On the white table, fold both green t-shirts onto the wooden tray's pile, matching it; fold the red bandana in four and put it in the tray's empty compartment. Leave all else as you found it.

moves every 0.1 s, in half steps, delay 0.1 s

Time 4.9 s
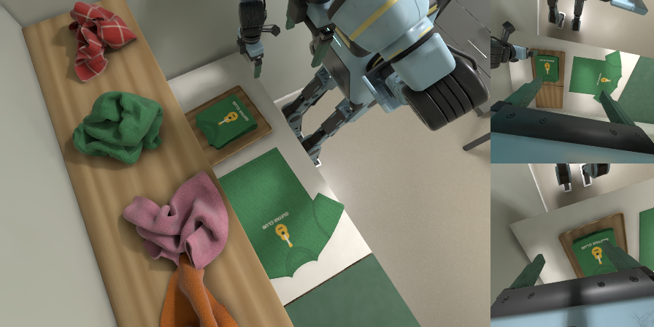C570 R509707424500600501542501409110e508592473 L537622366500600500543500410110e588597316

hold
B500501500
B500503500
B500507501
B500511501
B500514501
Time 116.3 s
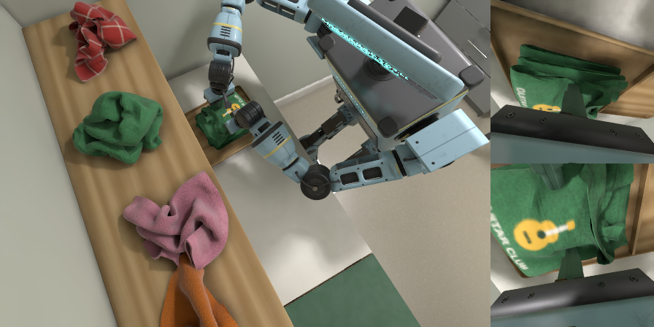C570 R478744401489599500419491442000e504662470 L492744378471592527419491442000e563713312

hold
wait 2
R488502492501500498540 L488502492500500500540
R478502485501500498540 L478502485501500498540
R474502481501500498540 L472502480501500498540
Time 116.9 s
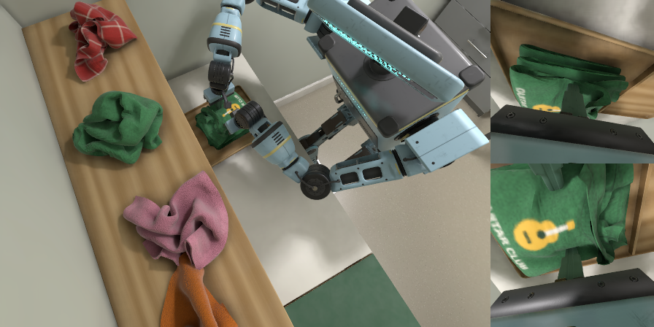C570 R477744401490599501419492442000e504662469 L492745377471592527419491442002e563713312

R474502479501500498540 L472504480501500498540
R474502481501500498540 L474504481501500498540
R474504481501500498540 L474504481501500498540
R474504481501500498538 L473504483501500498535
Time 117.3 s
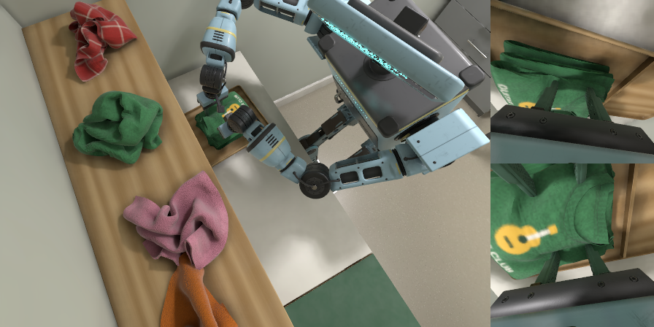C570 R471744397491600501419494442057e502662464 L486744373472592528419493442059e561710312

R477504483 L475506484
R485504489 L485506491
hold
L495504497499498502500
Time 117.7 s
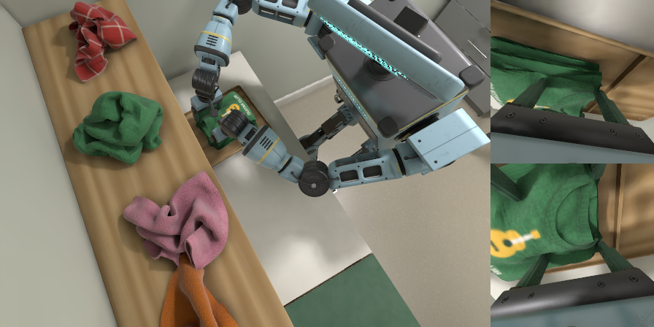C570 R467744394493600502419495442095e500663459 L482744370474592529419495442095e560708313

hold
hold
R498480499500500500500 L496482498500500500500
R498456499501500498500 L495458496501500498500
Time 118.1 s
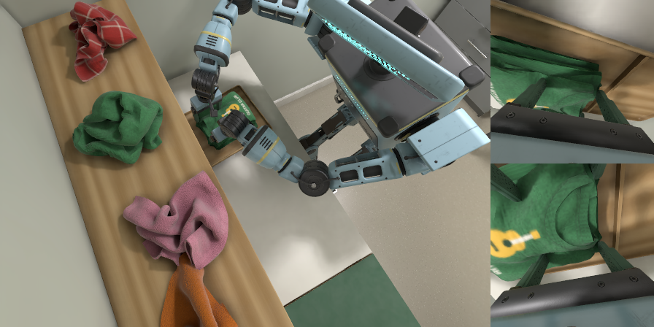C570 R467744394493600502419496442095e500663458 L482744370474592529419495441095e560708313

R499434497504500495500e505466498 L497432496504500497500e494484499
R504426500505500494500e505462494 L505420494505504494500e486462493
R509436500505500494500 L520424485501514494500
R511456501505500494500 L532434473495526497500
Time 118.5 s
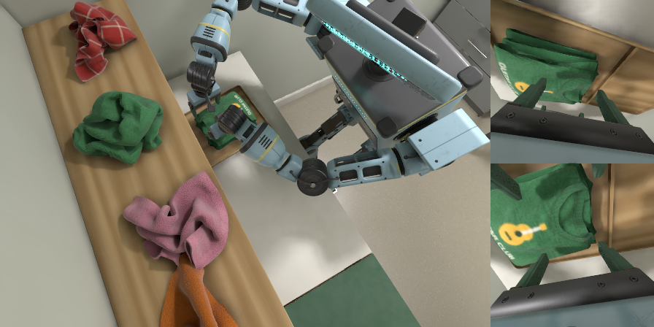C570 R467732394496600505419500442095e501657458 L482732369477592532419500442094e557702313

R513478500504502495500 L540458466491532500500
R512482499501502498500 L541466464489532504500
R513486500500502500500 L543476465489532504500
R513490500500502500500 L542480467489534504500
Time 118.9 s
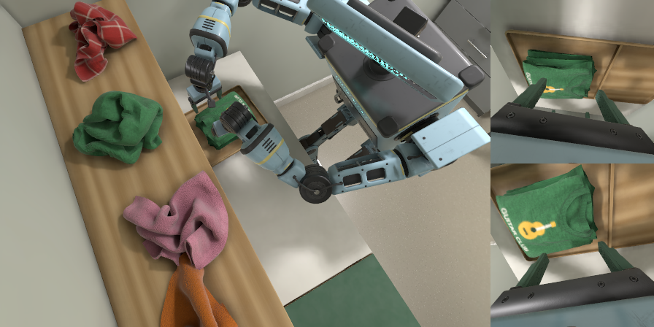C570 R469725393499600507418503442095e501654458 L489721363483594530408497460094e557698305

R512492499500504500500 L540484466489534506500
R511494501 L539488465489534506500
R512494499497502501500 L538488467489532506500e510488460
R512494499497504501500 L537488469489532506500e511476454
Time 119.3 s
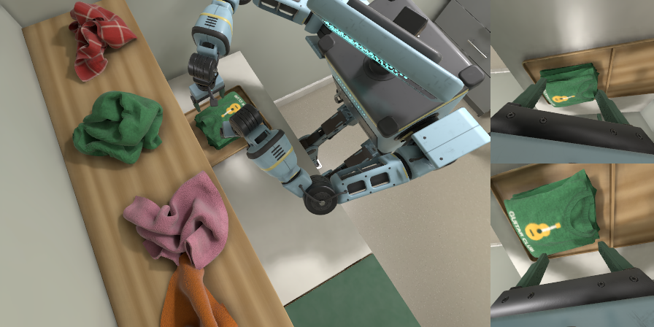C570 R472723393499600507417503444095e502653459 L498717355486596526402490485094e559697296

R512494499499504502500 L536488470489534506500e510468450
R512494499499504502500 L536492470489534504500e512468450
R511494501 L534492470489532504500e512464455
R511494501497504501500 L532490469490532506500e516466457
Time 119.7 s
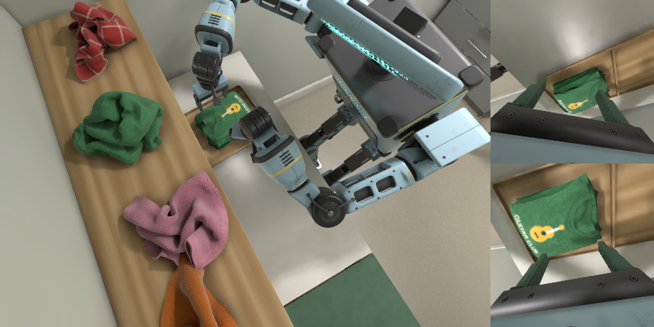C570 R474722393498600506416501446095e502652461 L506715349488597521401486510094e562692286

R510494498 L531492471490532506500e518478462
R510494498499504502500 L531492471491534505500e514484469
R511492496499504502500 L529492472491534505500e514478469
R510492498499504502500 L526492473491532505500e518472466
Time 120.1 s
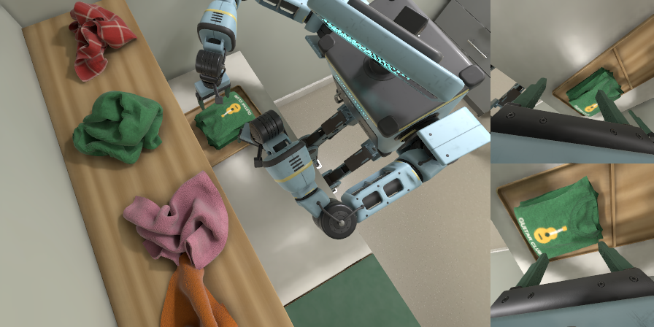C570 R477721393497600505414500449095e503651462 L513713342489598517408483535094e565686278

R508490497497504501500 L525492474491534505500e515472472
R510490498497504501500 L527494475492534503500
R511490496500504500500 L525492474492534503500
R509488495500506500500 L526492473492532503500
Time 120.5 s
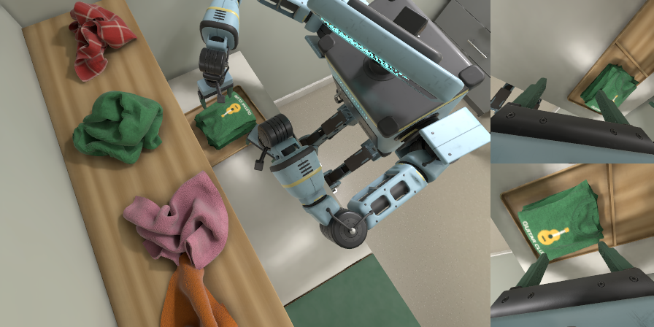C570 R479719392496600503413498451095e504650463 L518712337489599513420484558094e569682271

R511488496498506499500 L527492471494534504500
R511488496498504499500 L527492471495534502500e522482473
R511486494500504500500 L530492470495534502500e525470470
R511486494500506500500 L530492470495534502500e527474471
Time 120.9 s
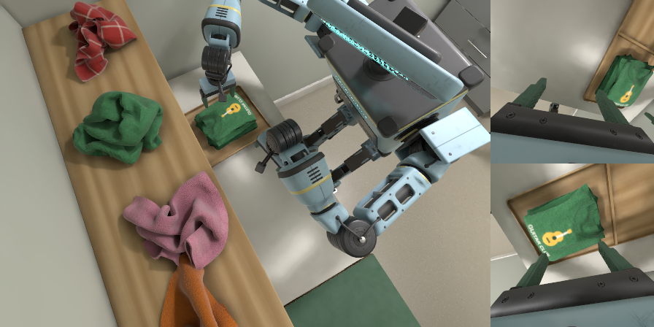C570 R481716391496600503411498455095e504649463 L524710330490599511438485577094e573679266

R512486493498506499500 L530492470496534500500
R512488493498506499500 L530492470494534499500
R514486493498506499500 L531492468494534499500
R514484493498506499500 L529492467496534500500e530484474
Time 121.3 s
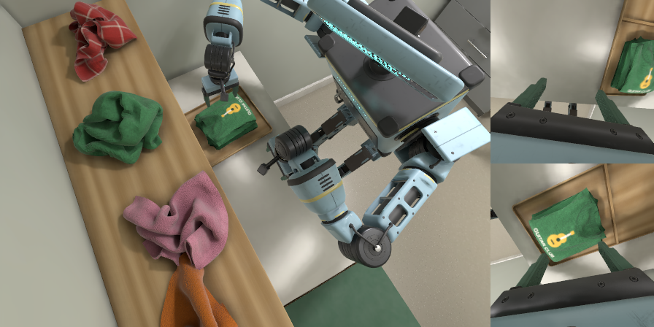C570 R483713390497600502409498459095e504648463 L531708324492599509459489591094e579676260

R512484493498508499500 L531494466496534498500e532470475
R513486491501508498500 L531492466495534497500
R515486492501506498500 L530494465495534497500
R515486492499506497500 L530494465496534498500
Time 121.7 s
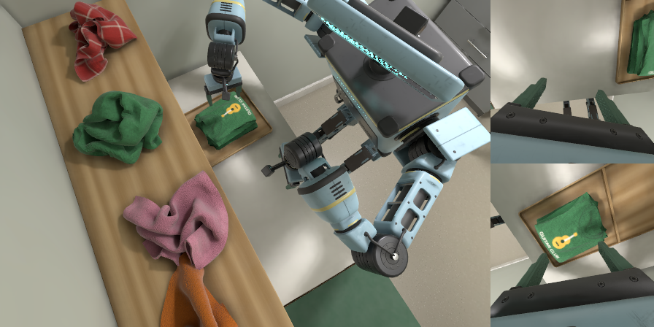C570 R486710388497600502407498464095e505646462 L537706317495600507484492598094e586672254

R513484491498506499500 L530496465496534498500e534486479
R514484489498506499500 L530496465495534497500e537472478
R516484490499508497500 L529496467495534497500e534482480
R515484492499508497500 L529496467496534498500e533498482
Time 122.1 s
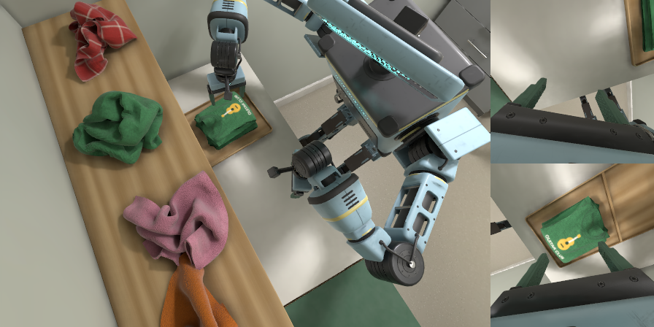C570 R489706386498600501405498468095e505644461 L544705309498600505509496599094e593669249

R514484489498506499500 L525496465496536498500e532498484
R512484488500506500500 L524498467496534500500
R509488491500504500500 L518500475496526500500
R507492494 L512500484498518499500
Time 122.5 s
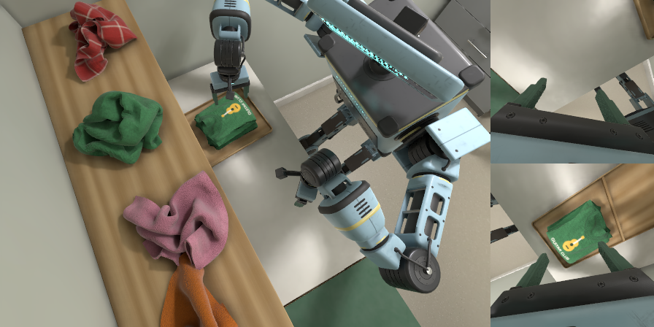C570 R492703384499600500404499473095e505642460 L549705302500600502535498594094e600668246

R504496497498502499500 L506500492
hold
hold
hold
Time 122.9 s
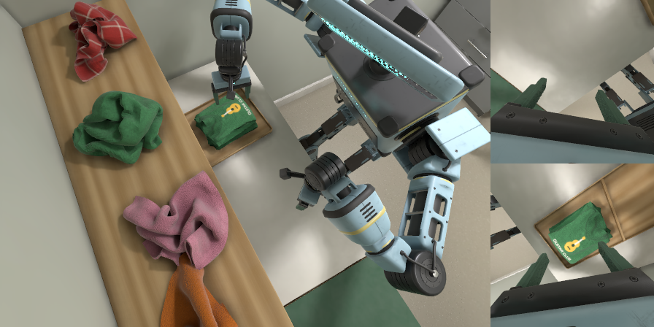C570 R493702383499600499403499474095e505642459 L551705300501600501542499591094e602669245

R500496500 L500494500
R500480500e490520502 L500480500499500502500e494506504
R499460502e483532503 L500460500e489506508
R499446502499500502500e487524500 L500448500499500502500e490492511
R499452502e493508497 L498454499e495482511
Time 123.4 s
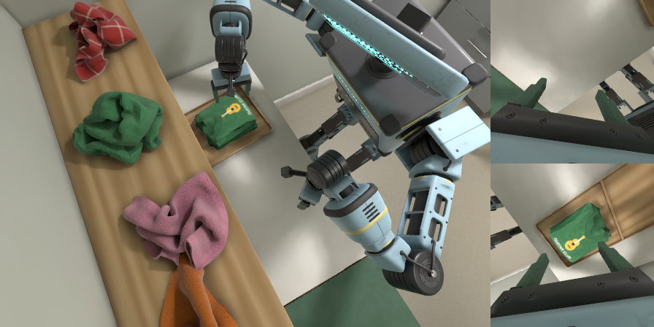C570 R493697383499600499403499474095e504645460 L551700300500600501542499591094e601669246

R500460500e496500494 L500462500e499476511
R500460500e499494493 L500460500e501472512
R500464500e500498491 L500460500e503474512
R500476500e502504490 L500474500e507478512
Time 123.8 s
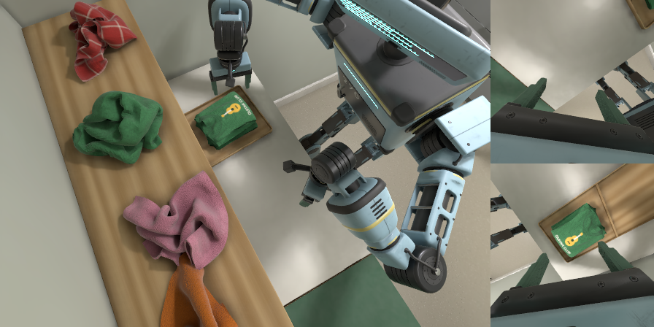C570 R493687383498600499403498474095e503646459 L551690300499600500542500591094e601664248

R500496500501500498500e502516490 L500494500501500498500e506494510
Re499518493 L500506500e502506505
hold
hold
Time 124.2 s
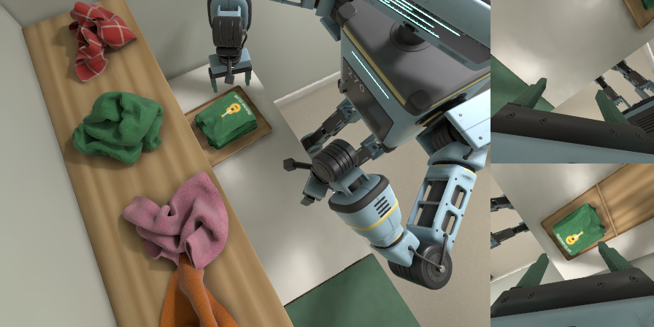C570 R493685383500600500403500474095e503648458 L551687300501600501542499591094e602662250

R500496500500500500500
R500498500500500500472
R500488496499506502500
R501474494496516505500
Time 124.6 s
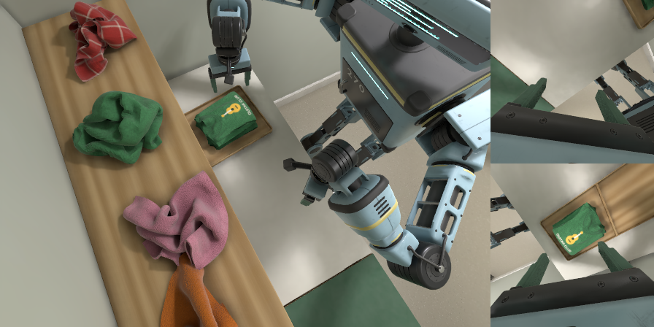C570 R493685383500600500403500474088e503648458 L551687300500600501542499591094e602662250

R501460489492524507500
R500454487491528509500
R499450484491530509500e503464495
R497450483491530509500e505454498
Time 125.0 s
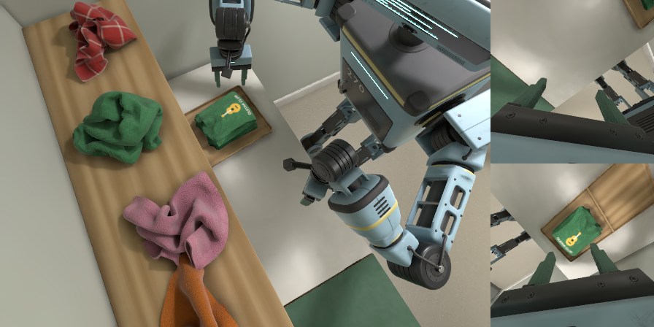C570 R493677381494600496401494490067e503645457 L551687300500600501542499591094e602662250

R494450484490532511500e505458494
R494450484491532509500e503468488
R494452484491530509500 L500500500
R493452481490530511500
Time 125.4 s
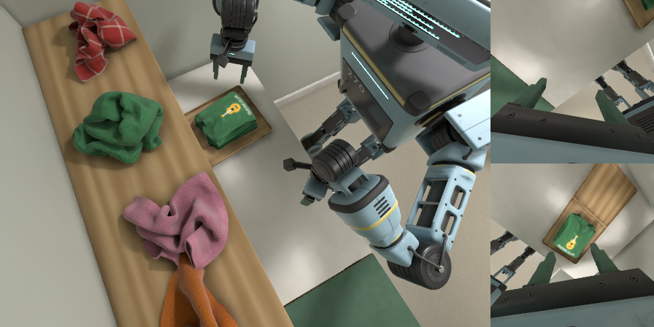C570 R492667378485599491402487514067e504637456 L551687300500600501542499591094e602662250

R491454481489530510500
R491452481489528510500
R491454481488528512500
R490454480485528513500
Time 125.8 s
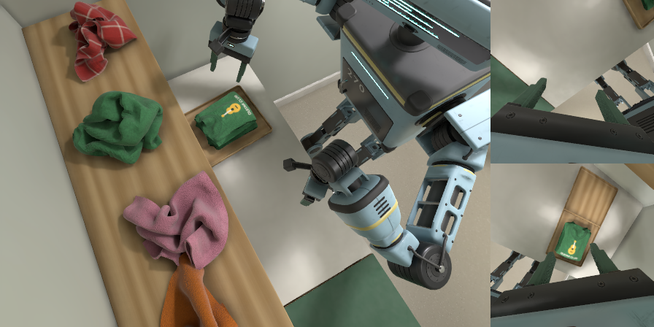C570 R491656374476596488409481536067e505631452 L551687300500600501542499591094e602662250

R491454478483526512500
R491454478482524514500
R489454477482524516500
R488454474480522515500
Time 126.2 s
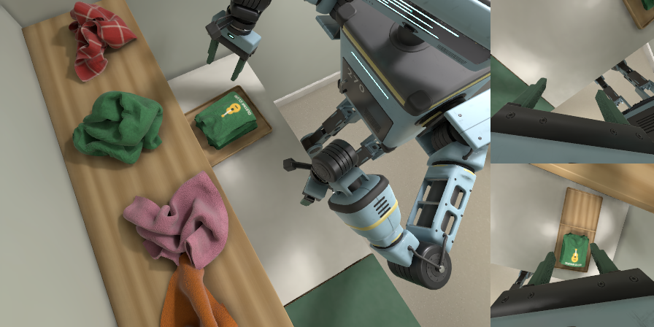C570 R488646369463592483420478556067e505627449 L551687300500600501542499591094e602662250

R486452474480520515500
R484452473479520517500
R483454470476520518500
R479454470477520516500e508478488
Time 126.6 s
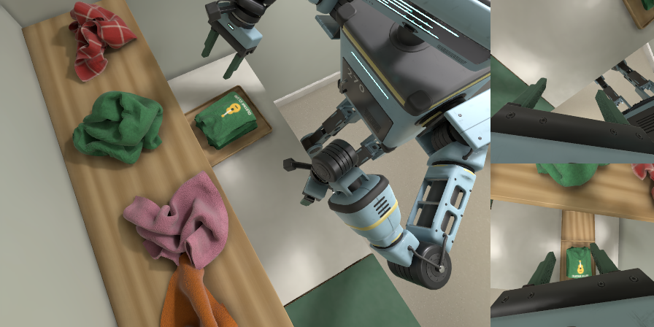C570 R486638364452585478431479569067e506622446 L551687300500600501542499591094e602662250

R475456468475518515500
R471458467475516515500
R462462462475516515500
R453464460476516513500
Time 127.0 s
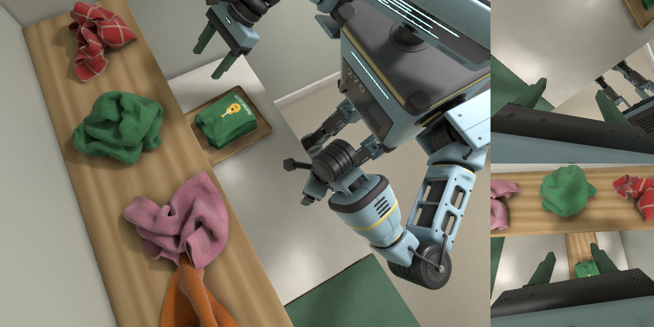C570 R480627357437572471445486583067e508619443 L551687300500600501542499591094e602662250

R441470457477514511500
R433476455478512509500
R442484464483510508500
R461488475489506506500
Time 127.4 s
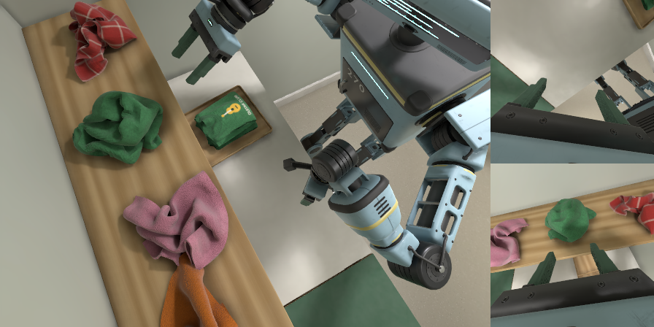C570 R468620347428561466455497589067e507619436 L551687300500600501542499591094e602662250

R480494486
hold
hold
hold
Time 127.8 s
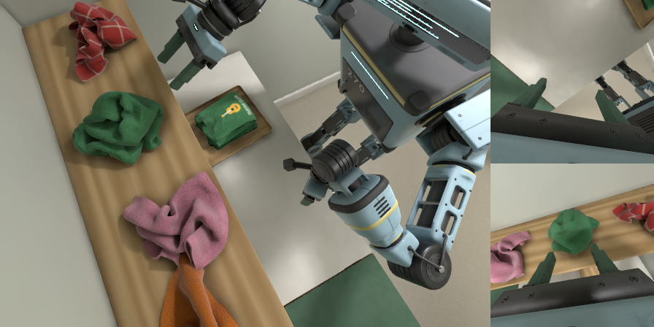C570 R462619344426558465458500591067e507620433 L551687300500600501542499591094e602662250

R498502486501500498491
R494506471502500496500
R493514455503500493500
R490520447504500491500
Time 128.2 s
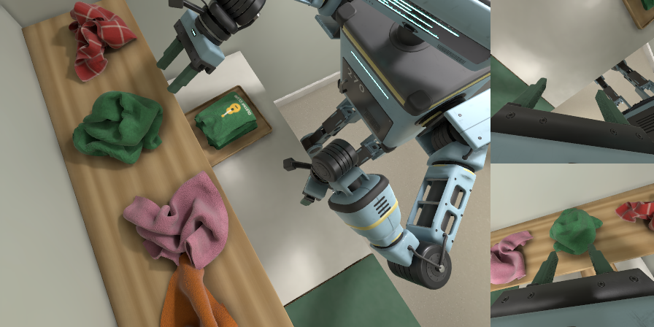C570 R462620340427559466458500591058e507620430 L551687300500600501542499591094e602662250

R491526445504500491500
R489530448503500493500
R487534452503500493500
R485538456503500493500
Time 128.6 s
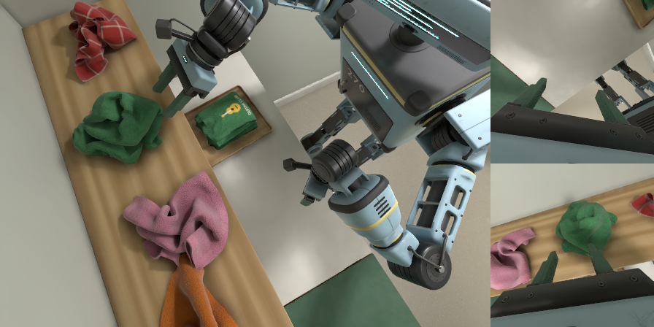C570 R459625328431565468458500591058e509620417 L551687300500600501542499591094e602662250

R487544463503500493500
R488546470503500493500
R490542480
R493528486501500498500
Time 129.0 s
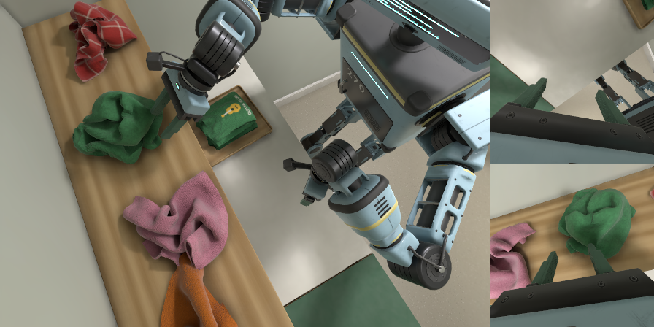C570 R456635321435570470458500591058e511624408 L551687300500600501542499591094e602662250

R496514494501500498500
hold
R500500500
hold
hold
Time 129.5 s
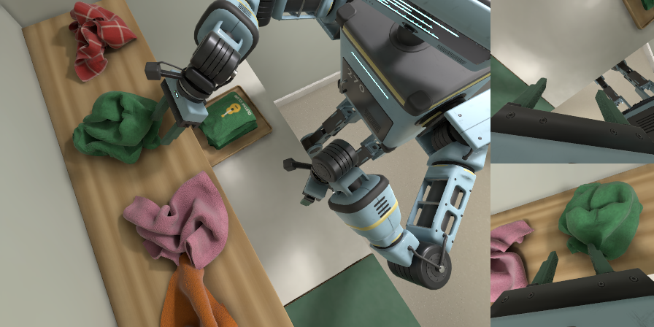C570 R456638320436571470458500591058e511625406 L551687300500600501542499591094e602662250

R498504499
R495508496
R494510495
R495510496
R495510496
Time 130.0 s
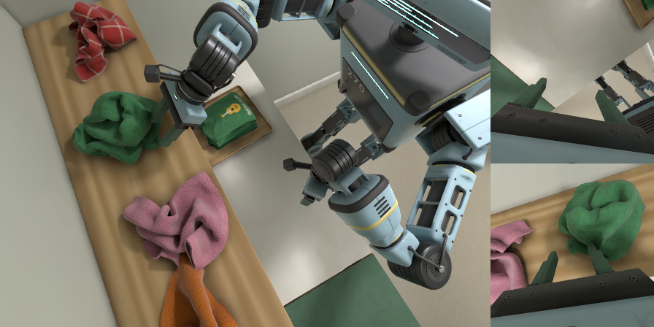C570 R455639319436571470458500591058e511626405 L551687300500600501542499591094e602662250

R495510496
R495510496
R495510496
R495510496
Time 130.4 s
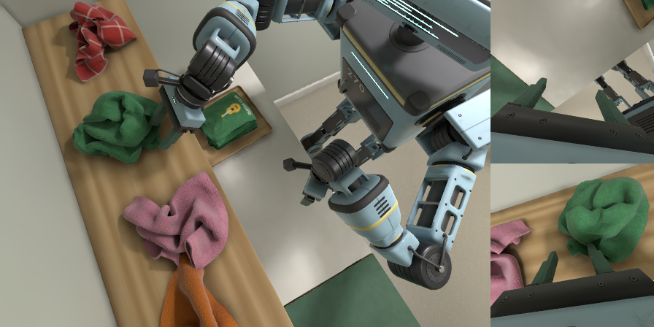C570 R454641318436571470458500591058e511627404 L551687300500600501542499591094e602662250

R495510497
R495510497
R495510497
R495508497
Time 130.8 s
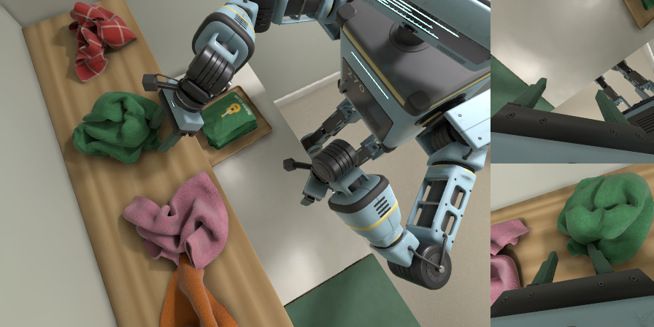C570 R453643317436571470458500591058e511628403 L551687300500600501542499591094e602662250

R495508497
R495510497
R495512497
R495512497
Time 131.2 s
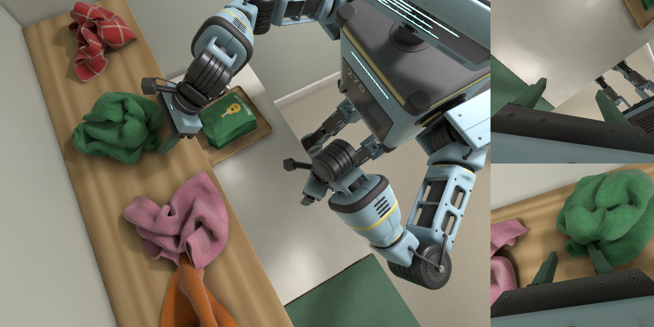C570 R452645317436571470458500591058e511629403 L551687300500600501542499591094e602662250

R495512497
R495512497
R500500500
hold
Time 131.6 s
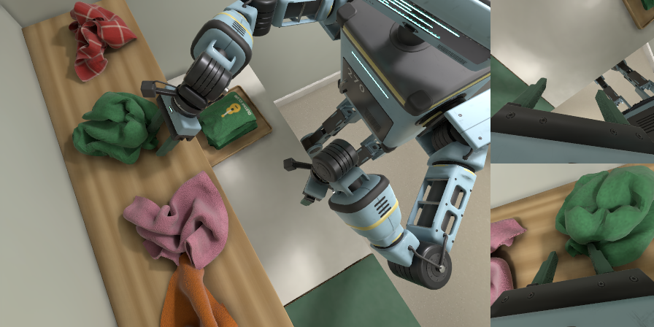C570 R451646317435570470458500591058e511630402 L551687300500600501542499591094e602662250

hold
hold
hold
hold
R498502499500500500491
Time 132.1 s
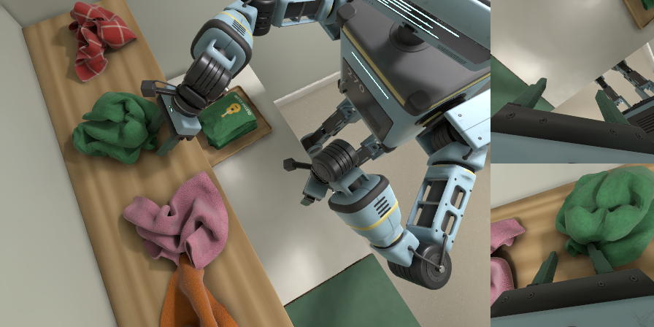C570 R451646317436571470458500591058e511630402 L551687300500600501542499591094e602662250

hold
R501502498500500500491
R501504498
R501504498501500498491
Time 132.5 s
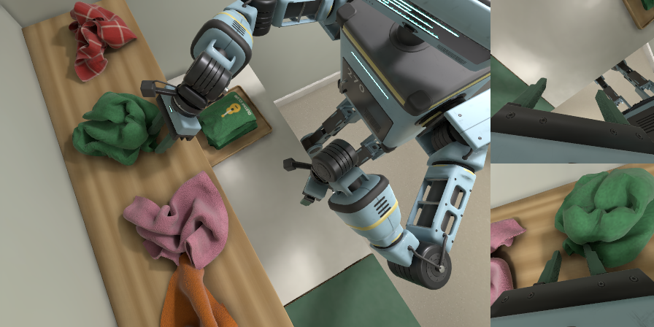C570 R451646317435570471458500591043e511630402 L551687300500600501542499591094e602662250

hold
R501504498498498499491
R499504497
R499504497498500499491
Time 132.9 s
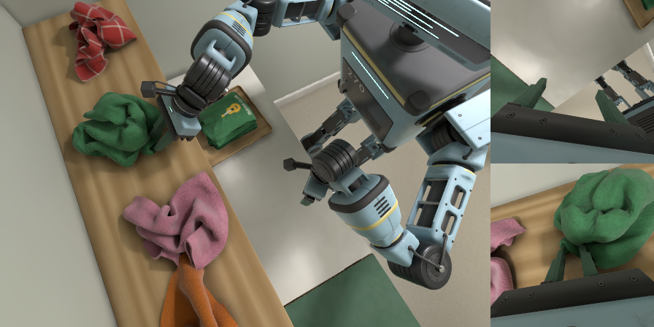C570 R451646317436571470458499591026e511630402 L551687300500600501542499591094e602662250

hold
R501504498501500498493
hold
R499504497500500500496
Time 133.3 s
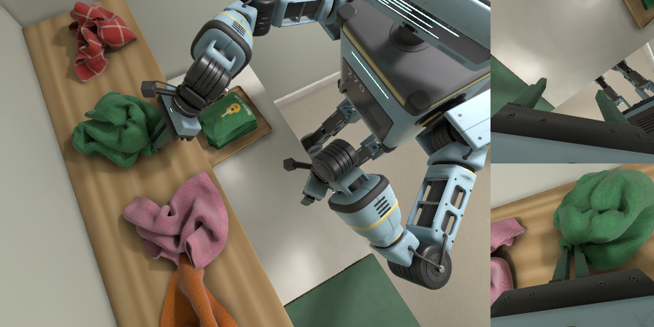C570 R451647317436571470458500591010e511630402 L551687300500600501542499591094e602662250

hold
R501504498501500498497
hold
hold
